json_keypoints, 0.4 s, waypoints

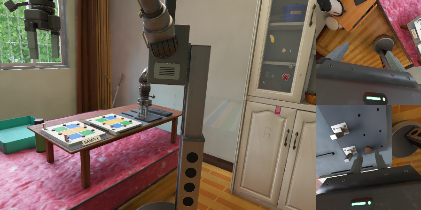R 206 -487 852, 1 0 -100, -81 59 0, 35. L 419 506 1312, 0 0 -100, 0 -100 0, 110. Base. Camera 45 1178 1337, 3 -97 -24, -100 -4 5
{"right": {"points": [205.0, -487.5, 972.0, 228.0, -503.6, 852.1, 183.1, -471.0, 851.9]}, "left": {"points": [418.9, 506.4, 1431.7, 419.0, 441.4, 1311.8, 418.9, 571.4, 1311.7]}, "base": [0.0, 0.0, 0.000]}

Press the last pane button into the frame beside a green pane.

{"right": {"points": [204.1, -489.2, 962.4, 226.6, -505.1, 842.3, 181.3, -473.0, 842.4]}, "left": {"points": [420.2, 506.3, 1431.3, 420.3, 441.3, 1311.3, 420.2, 571.3, 1311.3]}, "base": [-0.1, 0.0, 0.000]}
